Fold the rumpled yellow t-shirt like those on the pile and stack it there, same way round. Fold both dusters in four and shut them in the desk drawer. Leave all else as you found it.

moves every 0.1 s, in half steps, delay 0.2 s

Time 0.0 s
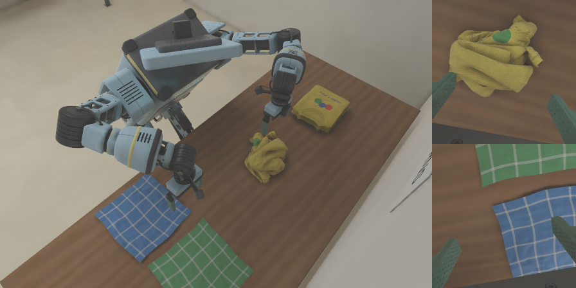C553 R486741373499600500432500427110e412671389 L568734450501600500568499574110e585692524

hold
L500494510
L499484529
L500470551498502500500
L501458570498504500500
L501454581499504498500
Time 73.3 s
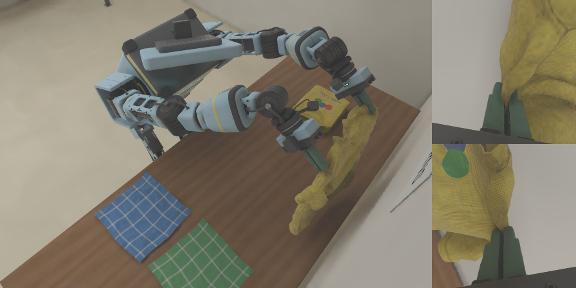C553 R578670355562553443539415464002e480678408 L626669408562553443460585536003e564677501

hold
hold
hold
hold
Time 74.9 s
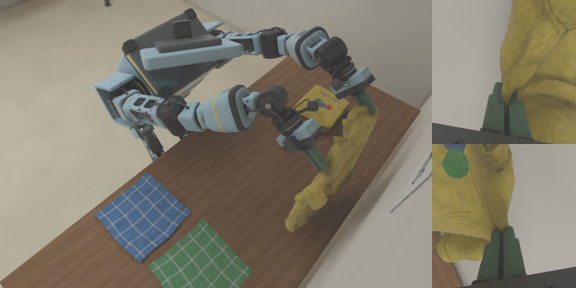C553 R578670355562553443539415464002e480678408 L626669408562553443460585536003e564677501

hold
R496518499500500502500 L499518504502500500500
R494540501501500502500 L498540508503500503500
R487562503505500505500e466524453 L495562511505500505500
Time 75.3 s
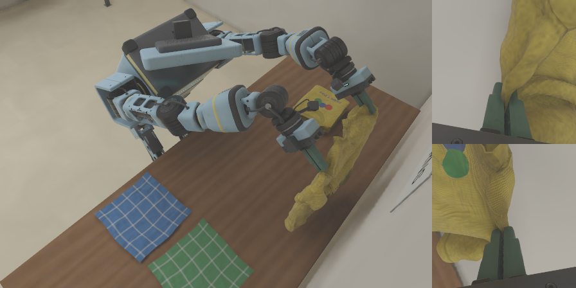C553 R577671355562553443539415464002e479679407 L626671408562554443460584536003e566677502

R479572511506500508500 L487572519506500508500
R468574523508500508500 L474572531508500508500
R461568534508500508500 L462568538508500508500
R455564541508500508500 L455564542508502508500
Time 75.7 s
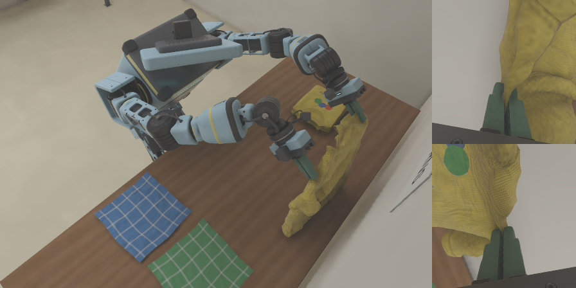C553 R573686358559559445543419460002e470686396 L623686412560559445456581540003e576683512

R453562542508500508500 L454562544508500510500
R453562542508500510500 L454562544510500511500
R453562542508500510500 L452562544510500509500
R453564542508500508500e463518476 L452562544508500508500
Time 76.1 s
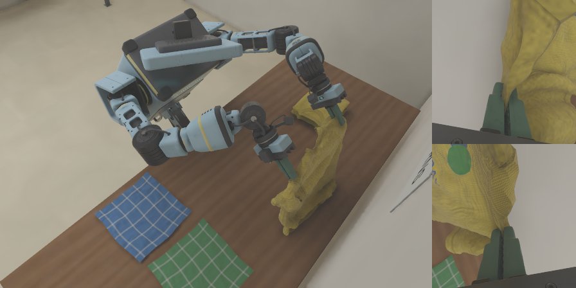C553 R561702368555566449549425455002e461692387 L611701423555566449451575545003e583687523

R452562544508500508500 L454562544508500508500
R452562544508500510500 L454562544510500511500
R453562542510500511500 L453562542510500511500
R453564542510500511500 L453562542508500508500
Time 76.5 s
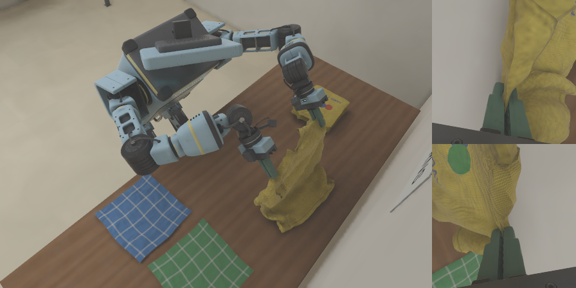C553 R552714377551571452552430452002e453696383 L602713431551572453447570548003e587691531

R453562542508500508500 L452562544508500508500e510514527
R453562542508500508500 L454562544508500508500e508510527
R452562544508500510500 L452560544508500508500
R452562544508500510500e480518491 L452562544510500511500
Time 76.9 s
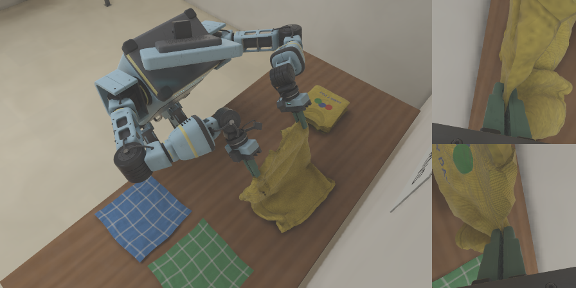C553 R542727386547577457556436447002e447702379 L592727441547577457443564552003e590695537

R455562542508500508500e479516493 L454562544510500511500
R453562542508500510500 L452562544508500508500
R453562542508500510500 L452562544508500508500
R455562542508500508500 L453560542508500508500
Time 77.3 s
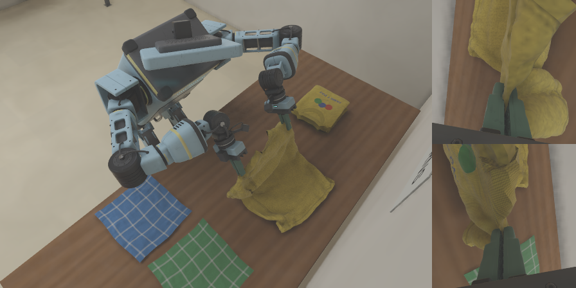C553 R531741396541582462561443444002e443706378 L581741450541583461439556556003e591700541

R453564542508500508500 L453562542508500508500
R453562542508500510500 L454562544508500508500
R452560544508500510500 L452562544508500508500
R452562544508500508500e492522498 L452560544508500508500e499520504
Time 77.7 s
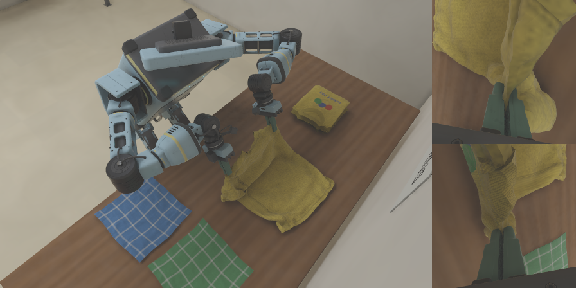C553 R521755405536587467564451441002e440713377 L571754460536587466436549559003e592705543

R453562542508500508500 L452562544510500509500e503518503
R453560542508500508500 L452560544508500510500
R452562544508500508500 L452560544508500510500
R452562546506500510500 L452560546508500508500
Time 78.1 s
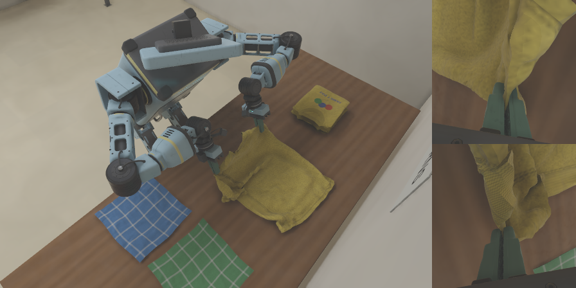C553 R510768415531591472567458438002e438718376 L560768469530591471433542561003e593711544

R452556544506500508500 L452554544507500506500
R462544536505500505500 L460544538505500505500
R472532524503500505500 L471532526505500505500
R485516513 L487518513e499506494
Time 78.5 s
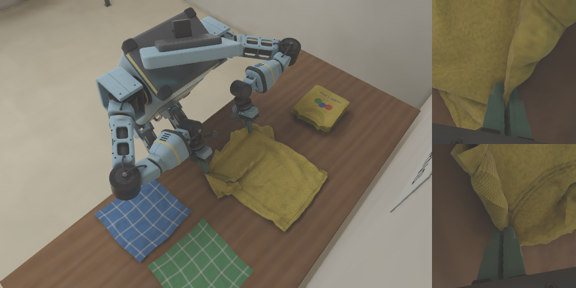C553 R500780424526593476568464436002e438726377 L550779479526593475431536563003e593718543

hold
R500500500502500500490 L498502501
hold
hold
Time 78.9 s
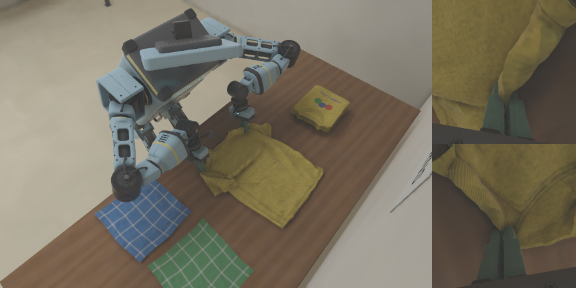C553 R499782426525594477569466436002e438728377 L548781480525594476431534564003e593719543

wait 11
R500500500500500502510 L500498500500500500510
R500496500500500502522 L500494500500500500521
R500494500500500500500 L500492500
R500492500 L498492500
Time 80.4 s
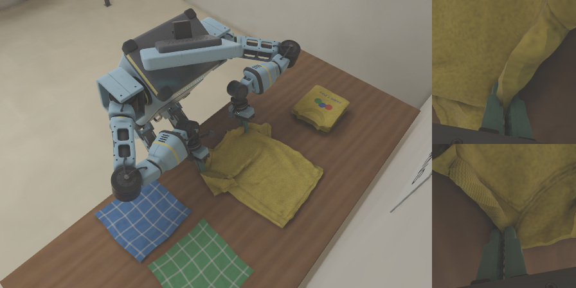C553 R498782426525594477569466436018e438727377 L548781480525594476431535564018e593719543

hold
R500498500
hold
hold
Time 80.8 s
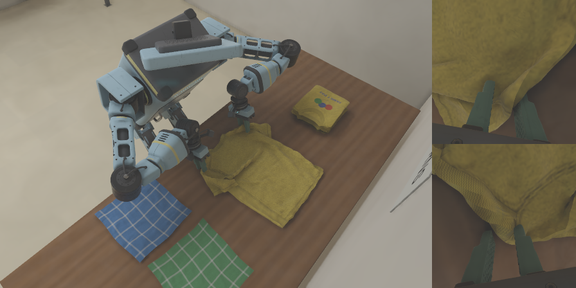C553 R498781426525594477569466436024e438727377 L548780480525594476431534564024e593718542

hold
R497480503505502505506 L497480503505500505506
R493458504510504511517e503466497 L494458507512502511517
R490442506515506516500e503454497 L492442508517508516500
R490432508518510519507e506454499 L492432508519512517507
R494434507518520513500 L495434505516520512500
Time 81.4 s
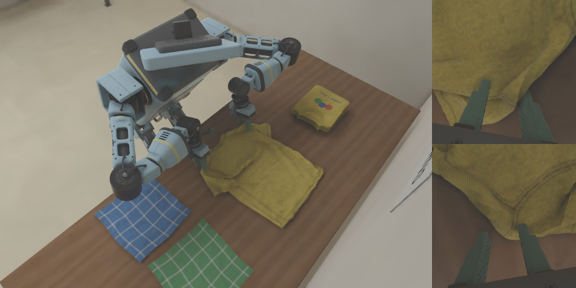C553 R497774427520596481569473433041e439721377 L547774481519596482430527566041e593713544

R498444501511530507506 L498444500511530507506
R500452498507534504500 L502452499507534504500
R503456497507534504506 L505456497505534503507
R503458497508534502500e504488501 L505458497505534503500e497476505
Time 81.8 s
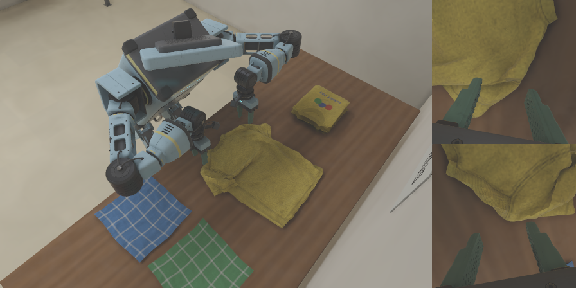C553 R496761427509599489558486420054e440714377 L546760482509599489442514580053e593706545

R503458497506534501506e503472503 L504456499506534501506
R503456497507532504500 L504456499506534501500
R503456497507534504507 L505458497508534502506
R503458497508534502500 L503458497508534502500
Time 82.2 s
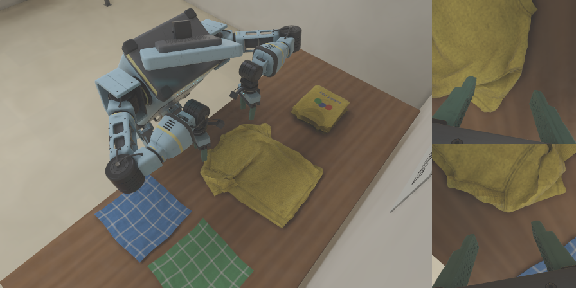C553 R497751427505600492535491407066e441708377 L547750482505600492464509593066e592701547

R503456497506532501506 L503456497507534504506
R501456496505534503500 L504456499505534503500
R502456499507534504506 L506456499506534501506
R502456499506534501500e490458506 L504456499504534501500
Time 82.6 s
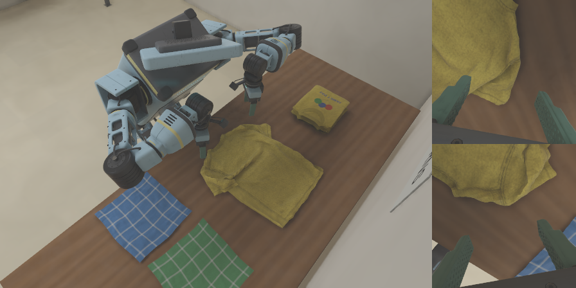C553 R498741426502600497511497401079e441703378 L548741481501600497490503599078e591698545

R503456497502534499505e486446509 L502456499502534500506
R502454499500534498500e491454510 L502454499502534500500
R502452499499534498506 L502454499500534500506e493478494
R502454499499534498500 L502454499500534500500e491468502
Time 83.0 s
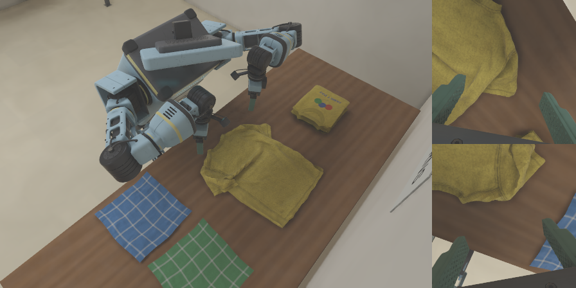C553 R498731425501600500484500401090e439694379 L549731481500600500516500599090e590695543

R502454499499534498506 L500452498500534500505e489464502
R500454498499534498500 L500454498500534500500e488468497
R500452498500534498505 L502454499500534500506
R502452499500534498500 L502454499500534500500
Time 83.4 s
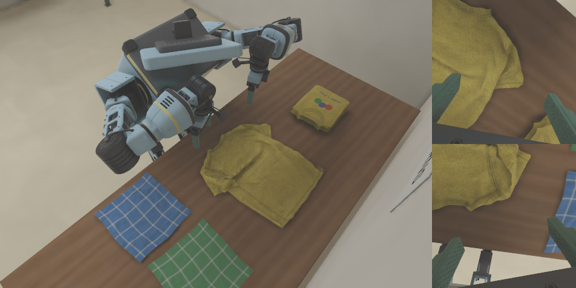C553 R499721425502600498459499409102e438687382 L549720480499600500541500591101e588688543

R502456499499532498503 L502456499498532500503
R502464499499526498500 L502462499498526500500e491482494
R500474498499520498500 L500474498500520498500e492480500
R500486498 L500486500
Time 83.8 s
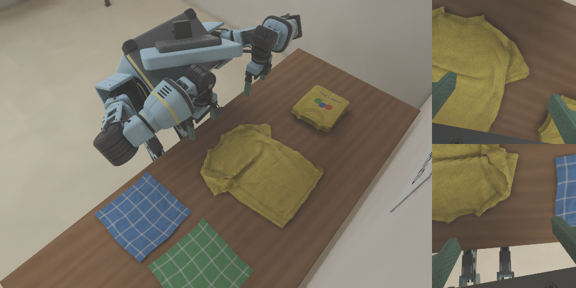C553 R499710425503600497436500423110e438681384 L550709480499600500564501577110e587684541

R500496500500502500500 L500496500500502500500
hold
hold
R513510489499498498500 L496510491500504500500
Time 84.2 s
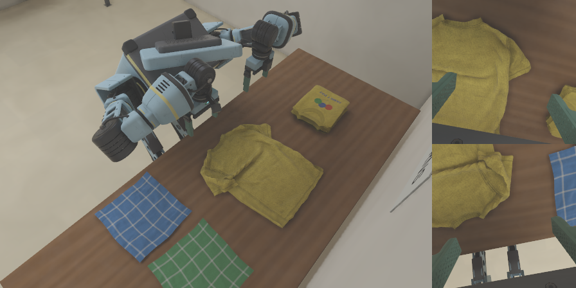C553 R499708425504600496432500426110e438680385 L550708480500600500568500573110e586683541

R527522476497496495493 L490522481500508500493
R542534461496494493500 L482534471500514500500
R553542451494494492488 L478542464500518500490
R558546446494494492500e514528491 L477544459500518500500
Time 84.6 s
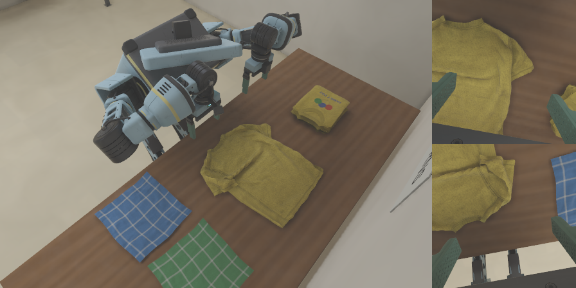C553 R503711421506600495434500425104e439683383 L548711477500600500571500571103e586685537

R558546446492492490495e512526493 L475544459500518500495
R558546448492492490500e514528493 L475544461500518500500
R558546448492492490495e516530494 L475546461500518500495
R558546446492492490500e515526496 L476546461500520500500
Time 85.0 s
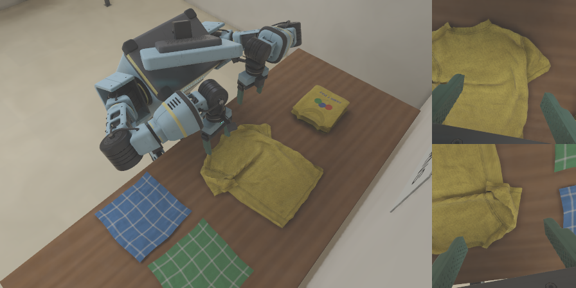C553 R516722409513599490438500422093e443689382 L543721469500600500580500560093e585689527

R558546446492492490495 L477544459498520501495
R558546448492492490500 L477544459498518501500
R557544450492494490497 L476544463500518500500
R547534458494494492500 L480536471500514500500e489510470
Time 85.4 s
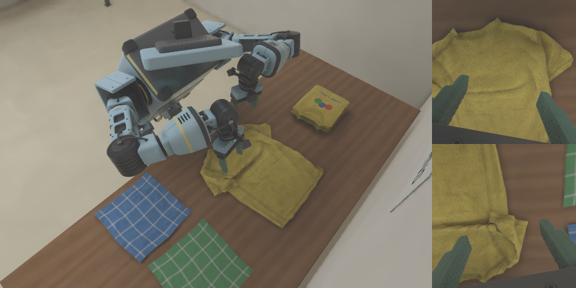C553 R529732398520597486443500418083e447696381 L538731460499600500588501547083e583694518

R532524471496496493500 L487524478498510500500e491506479
R516512485 L495510488498506500500e497508489
L499504498500502500497e500504498
R502500500
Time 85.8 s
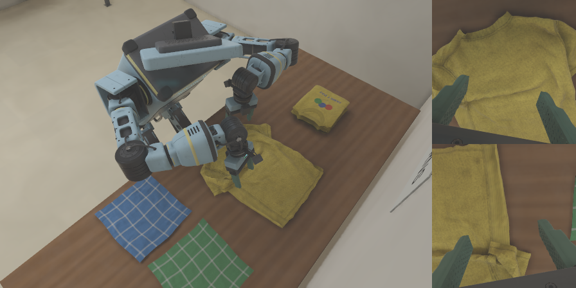C553 R538739389526595483446500416080e449699381 L534738454500600500593500538083e581696513

hold
hold
hold
R512508493499498498497 L490508481496504499500
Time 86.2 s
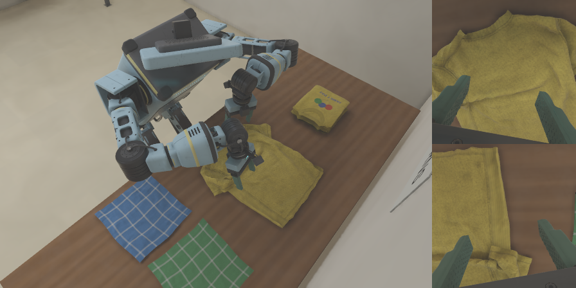C553 R538739389526595483446500416080e450699381 L534738454500600500592500538080e581696513

R527516482497496495494 L481516460490508498494
R542528469498492493500 L470526437486512497500
R553534461496492491495e522520503 L464532421483514496495
R557536458495492488500e525520506 L459534414479516495500e484508471
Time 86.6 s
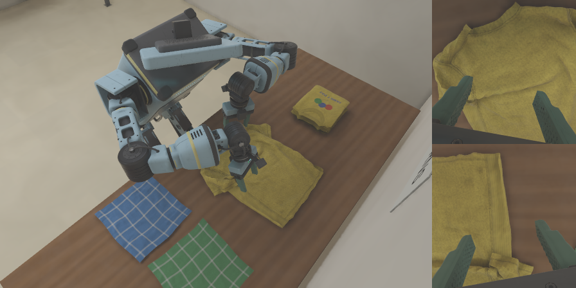C553 R543743386530594483449500414074e452702381 L530741446501600494594501533074e579698507

R559534459493490488496e527522507 L457534413479518495496e467514451
R559538459493490488500e527526509 L457534413479518495500
R557538458493492488495 L457536413479516495495
R557540460493492488500 L461538416479516495500
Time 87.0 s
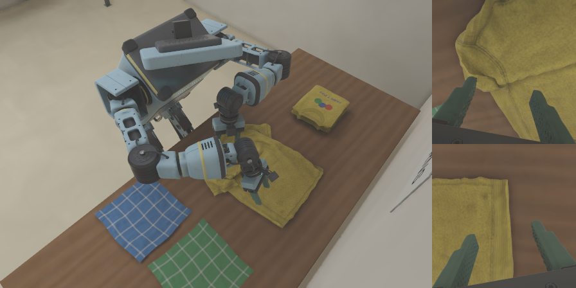C553 R558752376539590481455500411060e458707383 L520749425503597477598501519060e571701496

R555546462495490488494 L464542419481516495491
R547560466495490486500 L472550427480514497500
R538570472493492486496 L481560436482512500495
R528564480495494488500 L487554452485508501500
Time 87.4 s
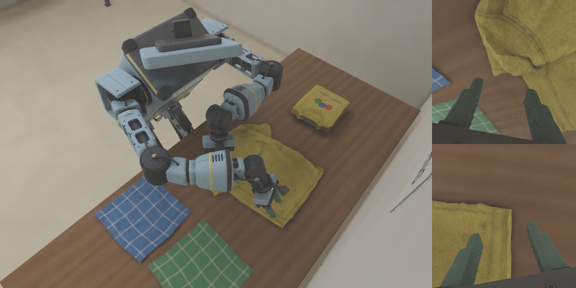C553 R567762369547586480461500408054e465715385 L514758410503594465600500508051e562708487

R519546488496494491500 L492540467490504500500
R510524494 L498520483
L499506496
hold
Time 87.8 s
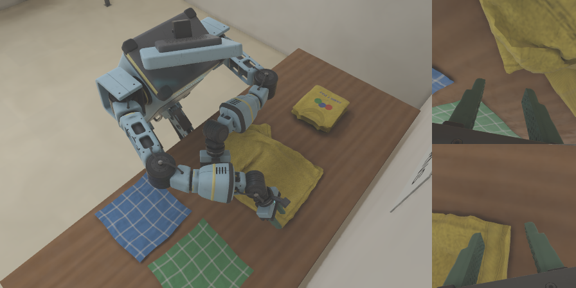C553 R572772365553582480465500406050e466722387 L512767402502591458600500505046e560714484

hold
R500506500 L502508500
R500512498 L502518500
R500520498e502502500 L500530500
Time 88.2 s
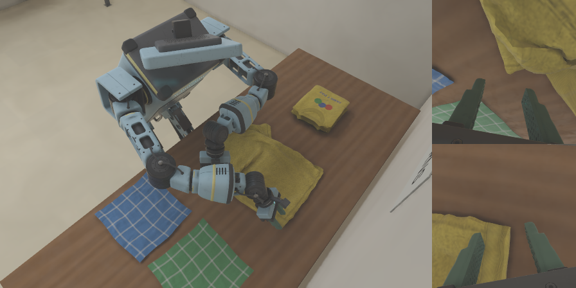C553 R572773365554582480465500406050e466723387 L512768402502591458600500505046e560714484

R502524499 L500538502
R502524499 L501542502
R502524499 L501538502
R500520500 L502532500
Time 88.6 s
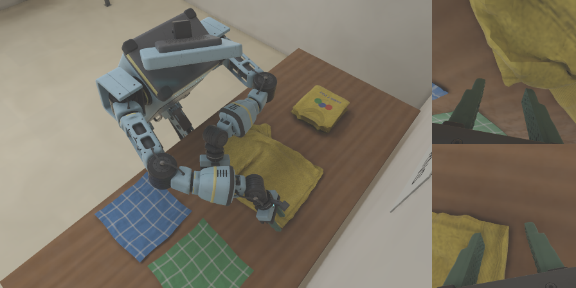C553 R572777365553582480465500406050e467724387 L512775402501591458600501505046e560718484

R500514500 L500524500
hold
L500502500
R500500500
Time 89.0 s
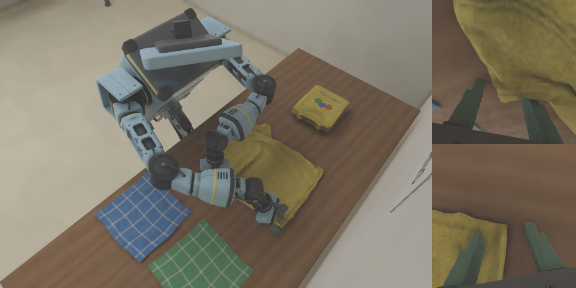C553 R572781365553582480465500406050e467726388 L512780402501591458600501505046e560721485

hold
R500502500
R500504500 L500502500
R502506500 L500506502
R502506500 L500506502
R500506500500500500490 L500506500500500500491
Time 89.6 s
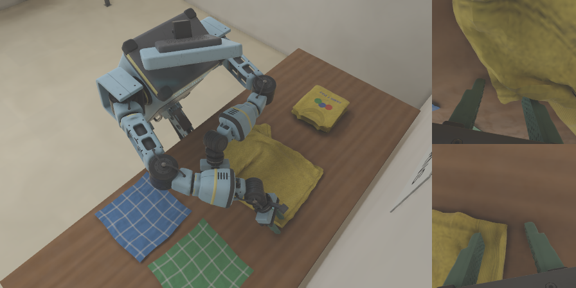C553 R572781365553582480465500406050e467726388 L512781402502591458600500505046e560721485

L500506500
hold
R500504498
R500506498500500500490 L500506502502500500490
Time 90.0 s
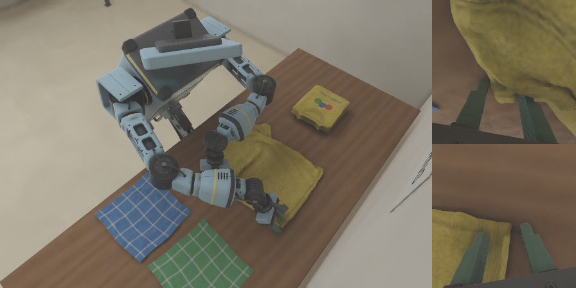C553 R573782365554582480465500406040e467727388 L512781402502590457600500505037e560722485

hold
hold
hold
R499506498500500502490 L498506500500500502490
hold
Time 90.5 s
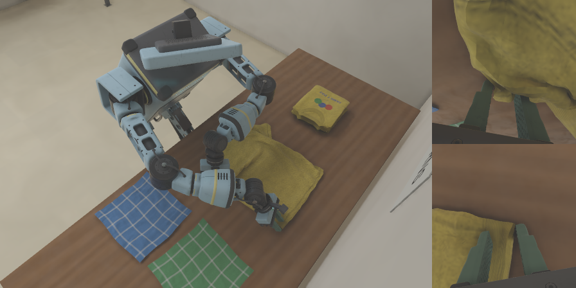C553 R573782365554582480465500406030e467727388 L512781402502591458600500505027e560721485

R499508498
hold
R499508498500500502490 L498506500502500500491
hold
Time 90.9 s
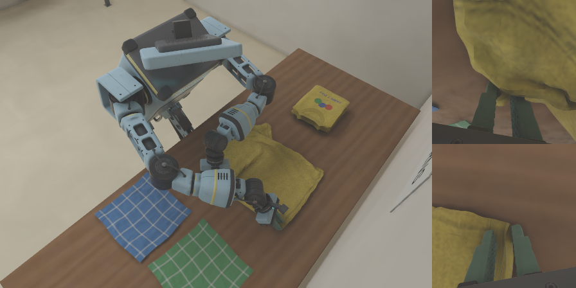C553 R573782365554582480465500406020e467727388 L512781402502590457600500505017e560722485

R499508496500502502497
L500508500500500502503
R499508498500500500495 L500506500500500502495
L502506500502500500495
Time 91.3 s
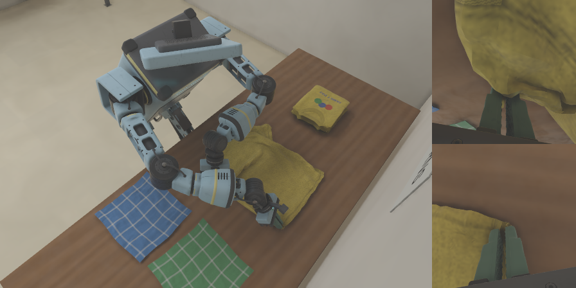C553 R573782365554582480465500406006e468727388 L512781402502590457600500504010e560722485

R499508498500500502500 L500508500
hold
L500506500
L500506500502500500490
hold
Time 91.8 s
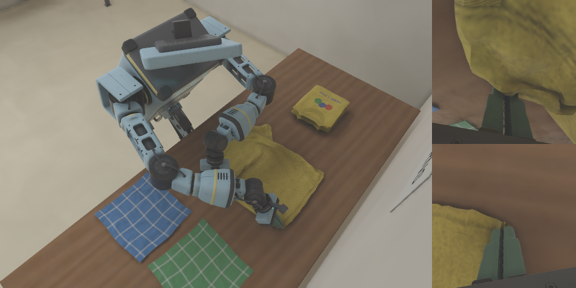C553 R573782365554582480465500406002e467727388 L512781402502590457600500505004e560722485

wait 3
R499510498 L500508500
hold
hold
R499508498 L498506500
R499504496 L494498499
R498496491 L487490495
